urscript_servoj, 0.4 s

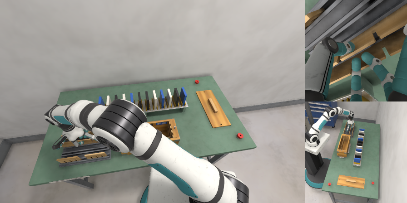R joints -71 52 72 0 56 55, 274 624 91, 0 0 -100, 96 27 0, 20, tips 0 -18 146, 113 -36 129, 11 15 147, -10 15 147, -113 -36 129. Torso joints 667. Base. Camera 15 199 826, 61 7 -79, 12 -99 0
servoj([-1.2395, 0.9068, 1.2631, 0.0000, 0.9729, 0.9629])
rq_move(223)
set_thumb([0.000, -0.018, 0.146])
set_index([0.113, -0.036, 0.129])
set_middle([0.011, 0.015, 0.147])
set_ring([-0.010, 0.015, 0.147])
set_little([-0.113, -0.036, 0.129])
set_torso([0.667])
set_base([0.000, 0.000, 0.0000])

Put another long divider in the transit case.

servoj([-1.2390, 0.9334, 1.2631, 0.0001, 0.9455, 0.9623])
rq_move(239)
set_thumb([0.000, -0.012, 0.146])
set_index([0.113, -0.036, 0.130])
set_middle([0.008, 0.010, 0.147])
set_ring([-0.007, 0.011, 0.147])
set_little([-0.112, -0.036, 0.130])
